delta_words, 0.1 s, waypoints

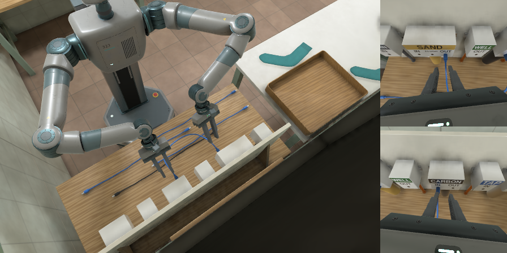R -68 1153 262, 37 78 -51, -87 9 -49, 32. L 147 1162 434, 32 82 -48, -75 -9 -65, 32. Base. Camera 1396, 3 92 39, 100 -3 0

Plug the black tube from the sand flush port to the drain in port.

R left 22 down 2 near 2 tipaway 1 cw 7 L right 1 up 4 away 11 tipaway 1 ccw 6 tipleft 2
